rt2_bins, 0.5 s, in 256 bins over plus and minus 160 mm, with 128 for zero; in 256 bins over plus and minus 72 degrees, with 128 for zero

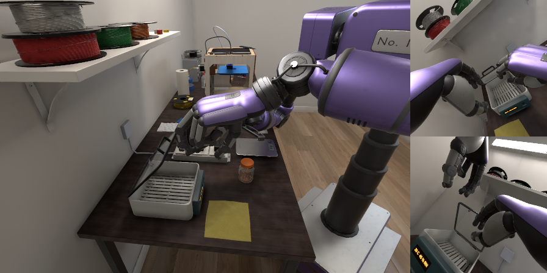R 774 -457 952, 79 -18 -59, 57 -13 81, 21, tips 27 59 217, 41 105 219, 11 106 219, -17 70 116, -37 69 105. L 800 -301 1044, 22 -21 -95, -69 66 -30, 70, tips 26 -34 218, 42 -130 220, 11 -130 220, -17 -71 115, -37 -69 104. Camera 1119 126 1420, -51 -68 -53, -79 62 -3

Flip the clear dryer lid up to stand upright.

0 165 91 163 128 128 128 224 128 128 128 128 128 128 127 128 128 128 128 128 128 128 128 72 188 83 139 139 135 148 128 128 128 128 128 128 128 128 128 128 128 129 128 128 128
